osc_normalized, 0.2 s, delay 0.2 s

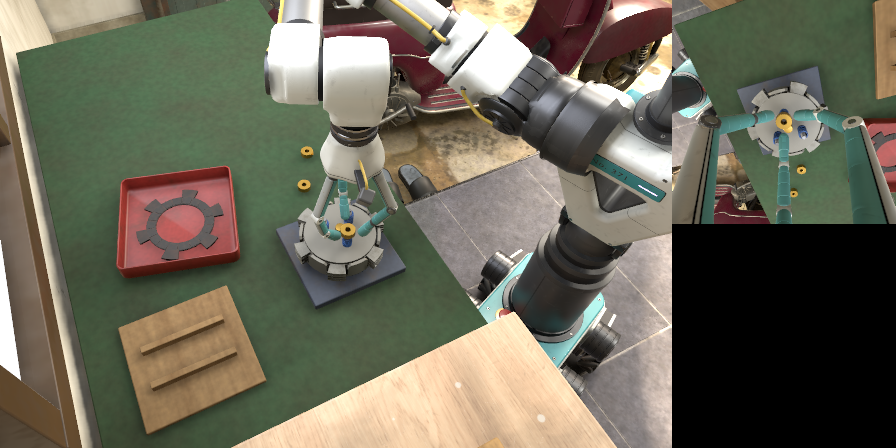R 447 -272 114, 0 0 -100, 42 -91 0, 32, tips 0 -22 199, 19 11 200, -19 11 199. Camera 817 47 787, -43 -40 -81, -70 72 2

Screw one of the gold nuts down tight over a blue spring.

[-0.005, 0.003, -0.030, 0.009, 0.011, 0.719, 0.67, 0.000, 0.000, 0.000, 0.000, 0.000, 0.000, 0.000, 0.000, 0.000]
